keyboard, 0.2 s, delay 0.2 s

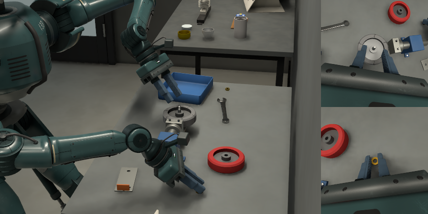R 70 785 1085, 72 70 3, 3 1 -100, 17. L 15 688 1401, 53 77 -35, -54 -1 -84, 38. Base. Camera 804, -2 46 89, 100 3 0

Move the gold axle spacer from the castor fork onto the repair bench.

R> d1 r3 x17 L> d6 f4 s3
